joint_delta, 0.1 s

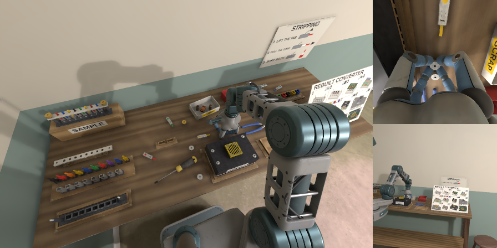R joints -46 -30 32 100 0 48 33, 269 515 27, 0 0 -100, 73 69 0, 18, tips 0 -18 155, 18 0 155, 0 18 155, -18 0 155. Torso joints 579. Base. Head 70 58. Camera -36 228 696, 18 50 -85, 94 -34 0

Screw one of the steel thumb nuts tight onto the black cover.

R503496458483500558460485t500521489i468500479m500470480r530500480 B500500500 E500500
